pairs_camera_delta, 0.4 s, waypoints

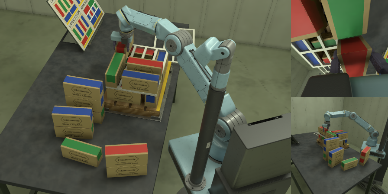R -96 -248 1816, -1 71 70, -98 -16 14, 57. Base. Camera 2072, 3 -70 -71

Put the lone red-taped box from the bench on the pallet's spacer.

position x=-1 y=+13 z=+13 rotation rx=+0.6 ry=-0.1 rz=+0.1 grip=-9 | base forward=+0 left=+0 turn_left=+0.0
